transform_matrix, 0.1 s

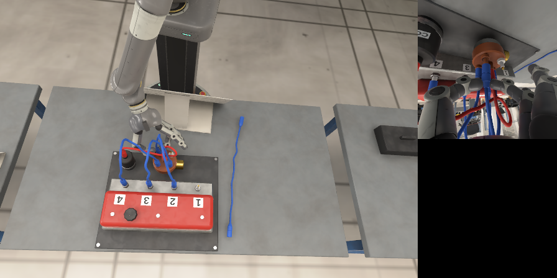R 607 88 140, 45 43 -78, -54 83 15, 11, tips 0 -20 157, 30 94 176, 0 14 160, -30 94 176. Base. Camera 955 244 1055, -43 2 -90, -18 98 11
matrix: -0.711 -0.542 0.448 0.607 -0.358 0.828 0.433 0.088 -0.605 0.147 -0.782 0.140; gripper: 0.011; thumb: 0.000 -0.020 0.157; index: 0.030 0.094 0.176; middle: 0.000 0.014 0.160; ring: -0.030 0.094 0.176
base: 0.000 0.000 0.000

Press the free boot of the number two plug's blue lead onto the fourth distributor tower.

matrix: -0.712 -0.541 0.449 0.604 -0.357 0.828 0.432 0.090 -0.605 0.147 -0.782 0.135; gripper: 0.000; thumb: 0.000 -0.003 0.147; middle: 0.000 -0.015 0.140
